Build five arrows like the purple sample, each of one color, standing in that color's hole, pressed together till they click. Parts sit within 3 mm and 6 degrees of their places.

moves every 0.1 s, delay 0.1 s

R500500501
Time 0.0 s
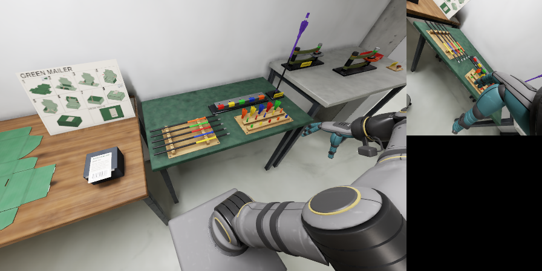C549 R598600326500600500456500590080t513490603i518589604m503590605e549551257

R500498501
R500493501e500494500
R499487501e500487500
R499479501e500479500
R499473501e499475500
R499468501e499473501
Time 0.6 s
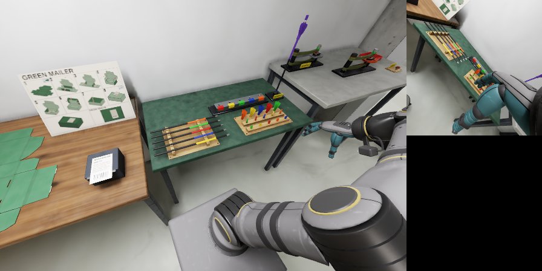C549 R598599326500600500456500590080t513490603i518589604m503590605e549551257

R499469501e500473501
R500471501e500473500
R500472501e500473500
R500472501e500473500
R499473501e500473500
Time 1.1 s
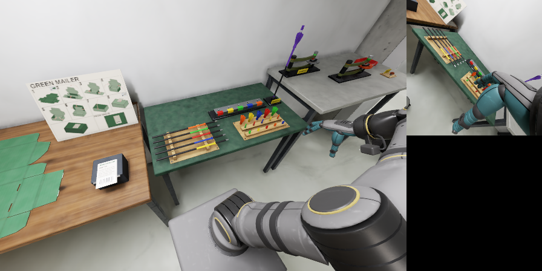C549 R598598326500600500456500590080t513490603i518589604m503590605e549551257

R499473501e500473500
R500473501e500473500
R500473501e500473500
R500474501e500473500
R499474501e500473500
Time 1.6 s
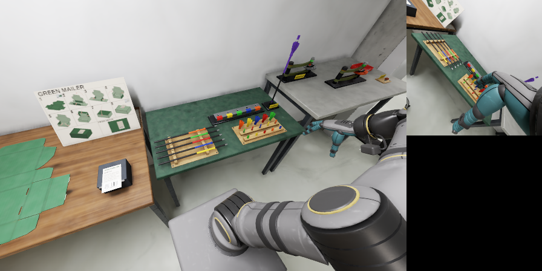C549 R598598326500600500456500590080t513490603i518589604m503590605e549550257

R499473501e500473500
R499473501e500473500
R500474501e501473500
R500476502e501473500
R500481502e501475499
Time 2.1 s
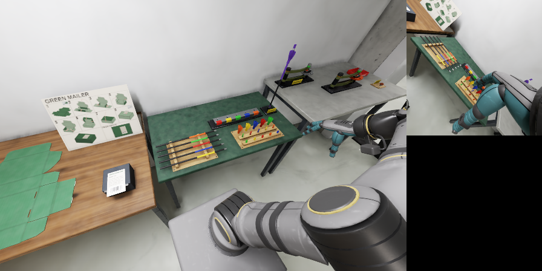C549 R598598326500600500456500590080t513490603i518589604m503590605e549551257

R499488502e501482499
hold
R499498501
hold
hold
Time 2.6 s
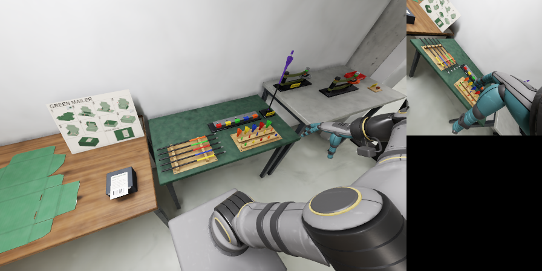C549 R598600326500600500456500590080t513490603i518589604m503590605e550551257

hold
B502495499
B504486498
B508475496
B511465494
B514457493
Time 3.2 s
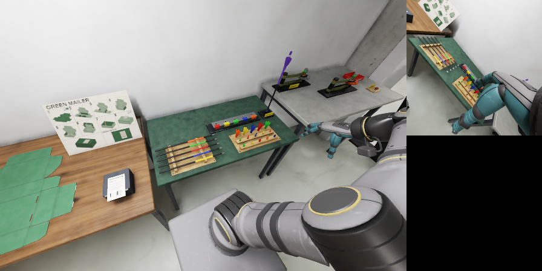C549 R598600326500600500456500590080t513490603i518589604m503590605e550551257

R501500502 B515449492
B517443491
B519437490
B521433489
B521430489
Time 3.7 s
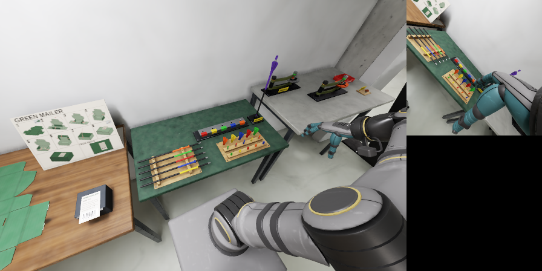C549 R598600326500600500456500590080t513490603i518589604m503590605e552551259

B522430489
B521430489
B521432489
B520435489
B519440490
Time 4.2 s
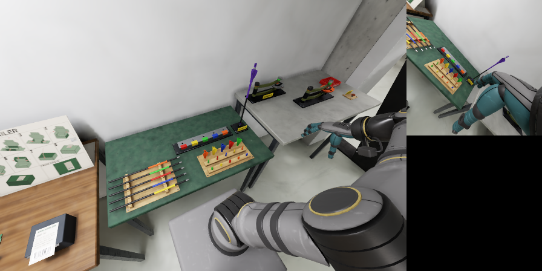C549 R598600326500600500456500590080t513490603i518589604m503590605e550552257

B517446491
B514453493
B512462494
B509471496
B506481497
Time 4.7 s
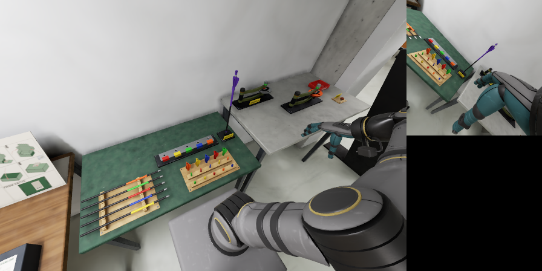C549 R598600326500600500456500590080t513490603i518589604m503590605e551552258

B503490498
hold
hold
hold
hold
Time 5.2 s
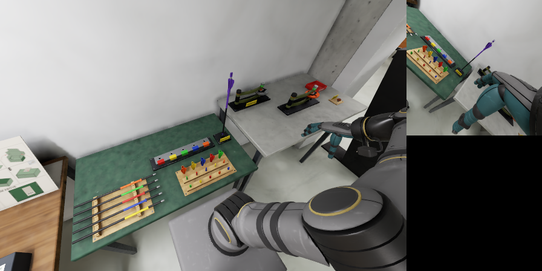C549 R598600326500600500456500590080t513490603i518589604m503590605e550552257

hold
hold
hold
Ri501500500m501500500
Ri502500500
Rm502500500
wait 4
Rt502509501i498494501m498490500
Rt504522501i498486503m498477500
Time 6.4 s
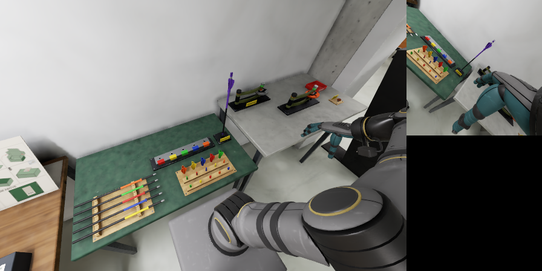C549 R598600326500600500456500590080t513490603i520589604m505589605e550551257

Rt504530501i499476503m498476501
Ri500477501m499479500
Ri500483499m500486499
Ri499490498
hold
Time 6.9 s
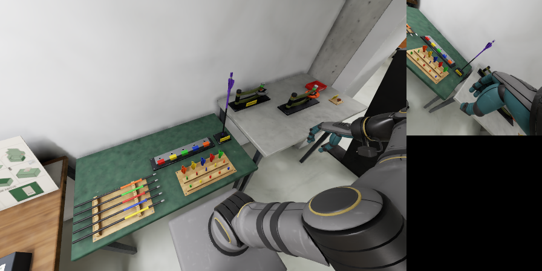C549 R598600326500600500456500590026t517520605i518560607m503559605e550551257

Ri500498499m500499500
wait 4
R499500502
hold
hold
R499499502
R498499503499500499500
R497499506498500496500
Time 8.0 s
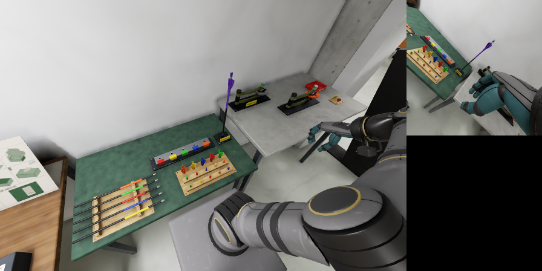C549 R598600326500600500456500590022t517522605i518557605m503557605e550551257

R495499509496500493500
R493499514494500490500e488494509
R490500518492499487500
R488502522490499484500
R486506526489498482500
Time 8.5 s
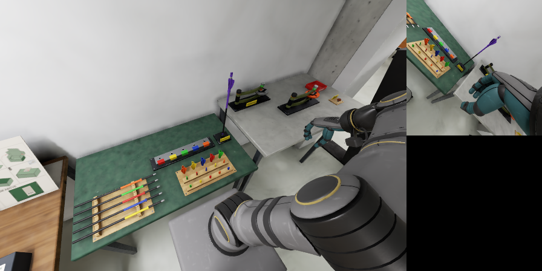C549 R596599330512599493457511589022t517522605i518557605m503557605e546549260

R484512530487497480500e478491525
R482519533486495479500e477492531
R480528536484494478500e476493536
R478539537484492478500e478496540
R476550537483489479500
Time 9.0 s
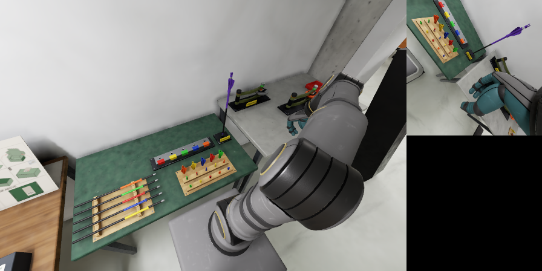C549 R590606342541588476460540582022t517522605i518557605m503557605e537546270

R473562534483487482500
R469573530483484485500e491507549
R464583525484482489500e497510549
R458592517485480494500e504514548
R448597510487478500500e509517547
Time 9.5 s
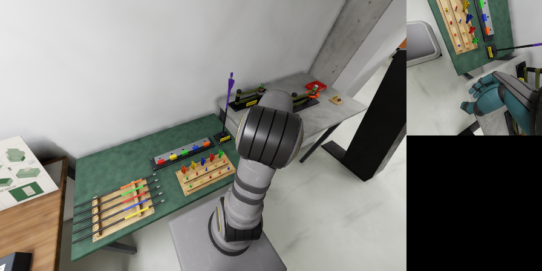C549 R579633354565569468458568560022t517522605i518557605m503557605e531547290

R438597501489477506500e514520545
R428593493492477512500e519522540
R419585486494479518500e523524536
R411574482497480523500e527526531
R404559479499483526500e530526526
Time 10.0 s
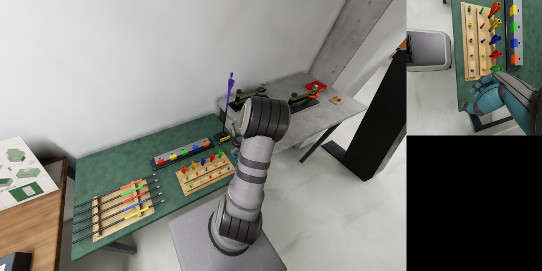C549 R552671353566572479436569534022t517522605i518557605m503557605e536556308

R401542478501485529500e531526520
R401525479503488530500e532525515
R406510482504490531500e532524511
R413497485505492530500e531522508
R423488489505494528500e528520505
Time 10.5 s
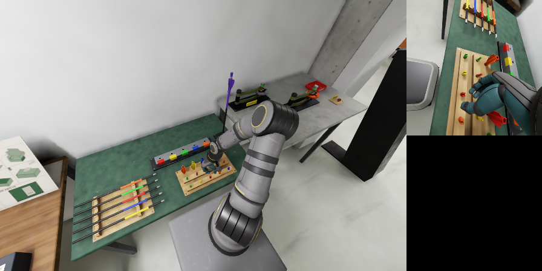C549 R512686345536593491409537520022t517522605i518557605m503557605e548566317

R433481492505495525500e525518502
R445479494505497521500e521516501
R458480497505498517500e518513500
R471484498504499513500e514510500
R482489499502499508500e509507500
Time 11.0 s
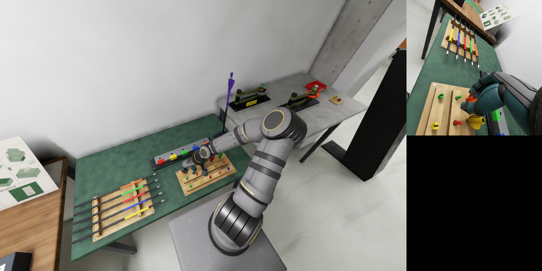C549 R486680341506600499401506516022t517522605i518557605m503557605e557572319

Re505504500
hold
R500499500500500501500
hold
R500500500
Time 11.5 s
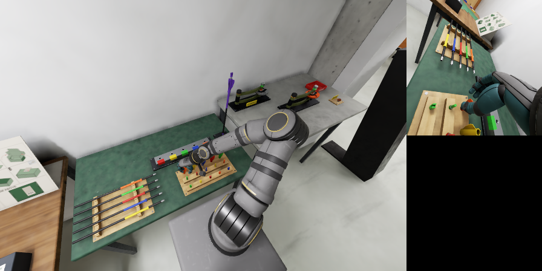C549 R483677341500600500401500515022t517522605i518557605m503557605e559574319

Rt498500500m501500500
R499510502t496502499i502500500m502500500
R499523504t496504499i502499500m502499500
R498536504t497502500i502500500m501500500
R499543503t499503500i500499500m500499500
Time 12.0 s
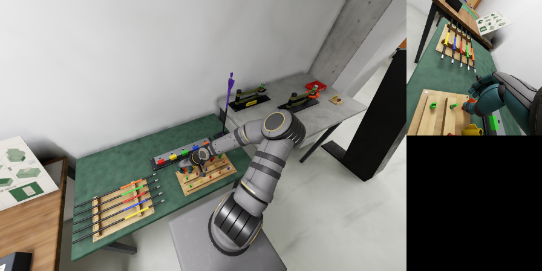C549 R482682342500600500401500515020t513524604i520556605m505556605e558576320

R499540502t499500500i500498500m500498500
R500532501t500502500
R500520500t500499500m500499500
hold
R500503500
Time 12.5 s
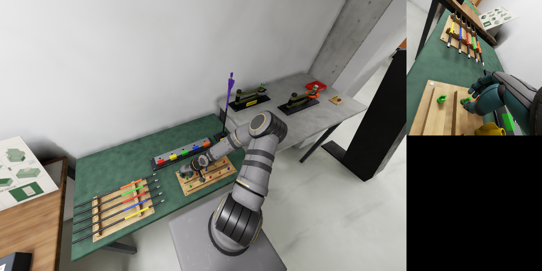C549 R482695342500600500401500515016t513525604i520554605m505555605e553584328

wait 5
R501500500
hold
hold
hold
Rt500503500i500497500m500497500
Rt500504500i500495500m500495500
Rt500504500i500495500m500495500
